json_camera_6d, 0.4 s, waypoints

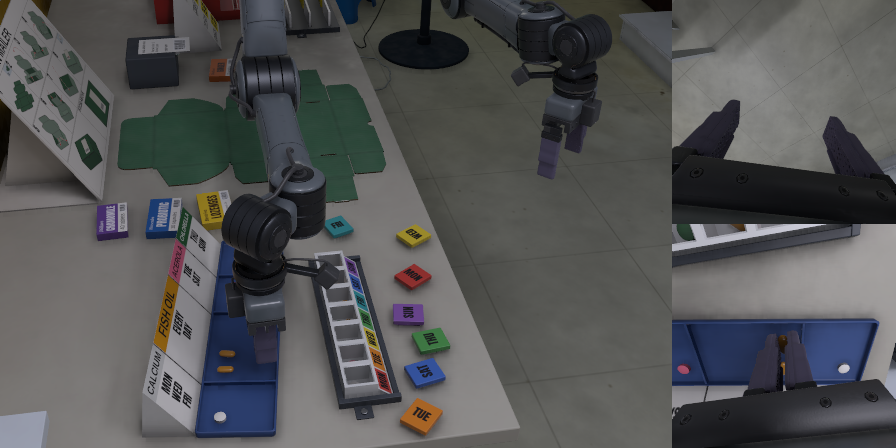R -98 173 1160, 0 81 59, 20 58 -79, 10. L 378 -113 1414, 0 81 59, 61 -47 64, 94. Base. Camera 1669, 0 -81 -59
{"right": {"position": [-0.098, 0.173, 1.160], "rotation": [0.979, -0.117, 0.164, 0.202, 0.576, -0.792], "gripper": 0.010}, "left": {"position": [0.378, -0.113, 1.414], "rotation": [-0.795, -0.356, 0.490, 0.606, -0.467, 0.644], "gripper": 0.094}, "base": [0.000, 0.000, 0.000]}

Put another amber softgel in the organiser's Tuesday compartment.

{"right": {"position": [-0.032, 0.164, 1.157], "rotation": [0.563, -0.485, 0.669, 0.827, 0.330, -0.456], "gripper": 0.008}, "left": {"position": [0.379, -0.113, 1.414], "rotation": [-0.795, -0.356, 0.491, 0.606, -0.468, 0.644], "gripper": 0.094}, "base": [0.000, 0.000, 0.000]}
